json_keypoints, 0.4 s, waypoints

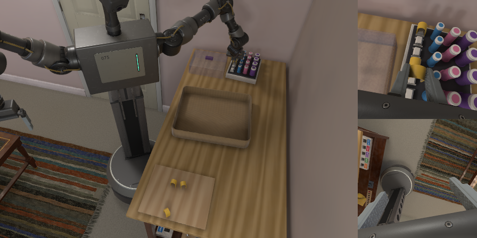R 431 -426 472, 0 0 -100, 0 -100 0, 110. L -162 781 136, -53 40 -74, 60 80 0, 27. Base. Camera 1152 -29 1194, -63 19 -75, 29 96 1
{"right": {"points": [430.8, -425.9, 591.5, 430.7, -361.3, 471.3, 431.0, -491.3, 471.7]}, "left": {"points": [-97.7, 732.7, 224.8, -147.3, 800.0, 135.6, -175.8, 762.4, 135.5]}, "base": [0.0, 0.0, 0.000]}

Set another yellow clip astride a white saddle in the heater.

{"right": {"points": [431.1, -425.6, 591.5, 430.9, -361.0, 471.3, 431.2, -491.0, 471.8]}, "left": {"points": [-98.4, 731.1, 188.2, -149.8, 796.0, 99.0, -174.8, 763.0, 98.9]}}
